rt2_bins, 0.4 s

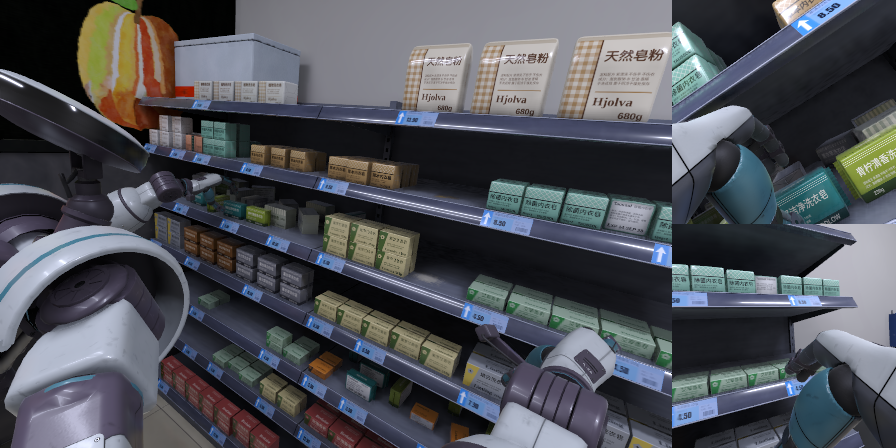R 529 -727 1165, 73 26 -63, 63 -60 49, 119, tips 21 -14 152, 30 130 154, 6 130 154. L 760 416 1196, 73 -1 -68, -68 -3 -73, 62, tips 21 -17 153, 30 -99 154, 6 -99 154. Base. Camera -99 -693 1501, 80 54 -26, 58 -81 10

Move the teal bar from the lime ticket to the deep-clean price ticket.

0 128 128 128 128 128 128 0 128 128 128 128 128 128 128 128 128 144 129 124 129 157 136 121 128 128 128 128 128 128 128 128 128 128 128 128
